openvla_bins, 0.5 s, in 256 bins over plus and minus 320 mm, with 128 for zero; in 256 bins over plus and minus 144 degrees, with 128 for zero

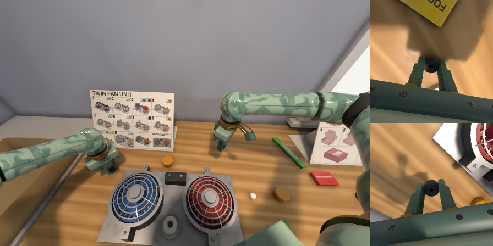R 156 95 554, 0 74 67, -64 52 -57, 27. L -334 212 603, 0 74 68, 75 -45 49, 25. Base. Camera 1383, 0 -74 -67

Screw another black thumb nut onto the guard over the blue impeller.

107 152 115 128 116 117 0 134 107 108 128 115 116 0 128 128 128
